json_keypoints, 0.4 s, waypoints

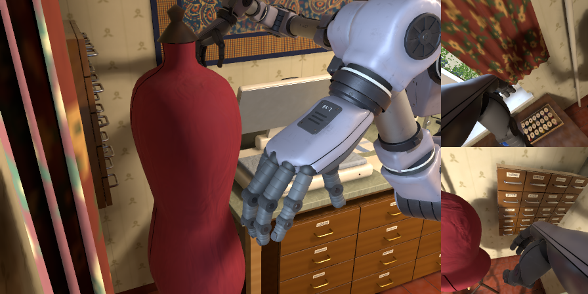R 420 -348 175, 10 43 -90, 86 -49 -13, 40, tips 15 19 124, 23 74 126, 5 74 125, -13 74 122, -34 75 110. L 593 425 166, 0 0 -100, -100 0 0, 96, tips 15 12 123, 26 -105 124, 5 -106 125, -16 -106 122, -40 -102 103. Base. Camera 813 770 426, -32 -86 -40, -93 36 -4
{"right": {"points": [407.6, -399.3, 283.1, 394.0, -333.3, 179.4, 445.7, -362.4, 171.4], "thumb": [15.3, 19.3, 124.4], "index": [22.9, 74.5, 125.8], "middle": [5.0, 73.8, 125.4], "ring": [-13.2, 73.9, 121.8], "little": [-33.9, 74.8, 109.5]}, "left": {"points": [592.7, 424.8, 285.7, 534.8, 424.8, 165.7, 650.8, 424.8, 165.7], "thumb": [15.0, 12.0, 123.1], "index": [25.9, -105.4, 124.4], "middle": [5.0, -106.2, 125.3], "ring": [-16.1, -106.3, 121.7], "little": [-39.7, -102.0, 103.2]}, "base": [0.0, 0.0, 0.000]}

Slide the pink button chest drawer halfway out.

{"right": {"points": [431.8, -433.9, 257.7, 441.1, -352.0, 167.5, 475.2, -381.8, 156.1], "thumb": [15.3, 27.2, 123.4], "index": [22.6, 66.0, 124.8], "middle": [5.0, 68.8, 125.4], "ring": [-13.2, 68.9, 121.8], "little": [-32.4, 69.6, 109.5]}, "left": {"points": [592.5, 424.7, 285.3, 534.6, 424.7, 165.3, 650.6, 424.7, 165.3]}, "base": [-0.1, -0.1, 0.000]}
